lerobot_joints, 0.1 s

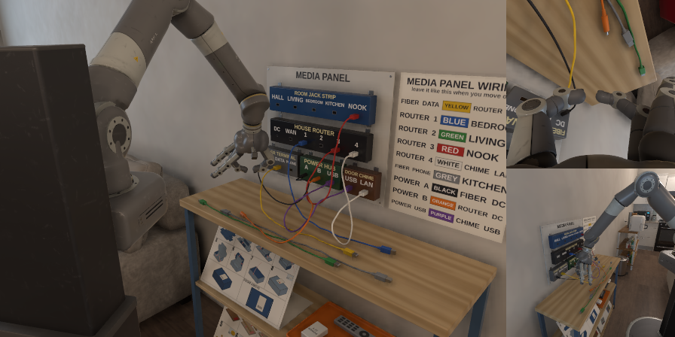R joints 4 43 -20 102 -114 -38 19, 671 -146 134, 33 15 -93, -29 96 5, 16, tips 0 -20 158, 30 122 159, 0 19 160, -30 124 157. Torso joints 808. Base. Camera -561 -465 582, 92 23 -33, 23 -97 -3
{"j1.pos": 4.4, "j2.pos": 42.5, "j3.pos": -19.7, "j4.pos": 101.9, "j5.pos": -114.3, "j6.pos": -38.3, "j7.pos": 19.1, "grip.pos": 10, "thumb_x.pos": 0.0, "thumb_y.pos": -20.5, "thumb_z.pos": 158.1, "index_x.pos": 30.3, "index_y.pos": 122.2, "index_z.pos": 159.2, "middle_x.pos": 0.0, "middle_y.pos": 18.6, "middle_z.pos": 159.9, "ring_x.pos": -30.3, "ring_y.pos": 124.4, "ring_z.pos": 157.0, "t1.pos": 807.8, "forward.pos": 0.0, "left.pos": 0.0, "turn_left.pos": 0.0}

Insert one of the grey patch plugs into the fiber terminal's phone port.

{"j1.pos": 7.2, "j2.pos": 42.2, "j3.pos": -17.1, "j4.pos": 102.6, "j5.pos": -115.3, "j6.pos": -40.9, "j7.pos": 11.3, "grip.pos": 11, "thumb_x.pos": 0.0, "thumb_y.pos": -20.7, "thumb_z.pos": 157.7, "index_x.pos": 30.3, "index_y.pos": 125.8, "index_z.pos": 155.7, "middle_x.pos": 0.0, "middle_y.pos": 18.9, "middle_z.pos": 160.1, "ring_x.pos": -30.3, "ring_y.pos": 125.1, "ring_z.pos": 157.3, "t1.pos": 807.3, "forward.pos": 0.0, "left.pos": 0.0, "turn_left.pos": 0.0}
